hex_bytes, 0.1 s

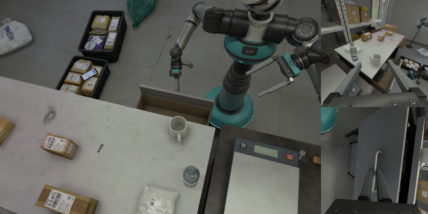R -6 1135 698, -1 66 -75, -20 -74 -65, 10. L 277 717 466, -87 42 -25, -34 -17 92, 80. Camera 1274, -8 88 47, 100 9 0

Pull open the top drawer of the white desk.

821769762800800800FF0800800800800800800000
